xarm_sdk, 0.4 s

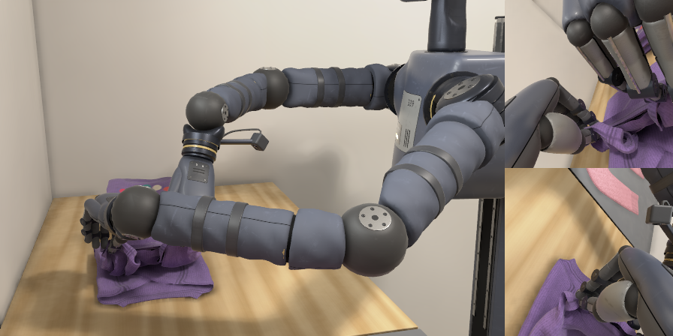R 543 208 879, 28 -15 -95, -7 98 -18, 0, tips 13 42 124, 22 48 125, 4 51 127, -13 47 122, -28 49 109. L 673 217 878, 33 -44 -83, -29 79 -53, 0, tips 14 -40 125, 21 -52 126, 3 -51 127, -13 -47 121, -27 -49 109. Base. Camera 447 1150 1226, -1 -97 -23, -100 2 -2
right.set_servo_cartesian([543.0, 208.3, 879.4, -169.4, 15.1, -173.1])
right.set_gripper_position(0)
right.move_thumb(12.9, 41.8, 124.4)
right.move_index(22.2, 47.7, 124.8)
right.move_middle(4.0, 50.8, 126.6)
right.move_ring(-12.9, 47.1, 121.5)
right.move_little(-27.8, 48.6, 109.1)
left.set_servo_cartesian([673.1, 216.8, 877.6, -147.4, 7.7, -155.1])
left.set_gripper_position(0)
left.move_thumb(13.9, -40.4, 125.0)
left.move_index(20.7, -51.6, 125.9)
left.move_middle(2.8, -50.5, 126.8)
left.move_ring(-12.9, -47.4, 121.5)
left.move_little(-27.1, -49.4, 109.5)
base.move(0.0, 0.0, 0.0)

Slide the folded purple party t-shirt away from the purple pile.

right.set_servo_cartesian([541.0, 219.6, 870.9, -168.7, 15.7, -172.9])
right.move_thumb(16.4, 58.2, 118.0)
right.move_index(20.2, 39.0, 121.6)
right.move_middle(4.7, 43.2, 122.7)
right.move_little(-27.8, 48.5, 109.1)
left.set_servo_cartesian([669.8, 233.0, 869.7, -144.3, 6.6, -154.7])
left.move_thumb(16.5, -58.0, 118.7)
left.move_index(20.2, -42.7, 122.7)
left.move_middle(4.4, -43.3, 122.7)
left.move_ring(-12.9, -48.1, 121.5)
left.move_little(-27.5, -49.9, 109.5)
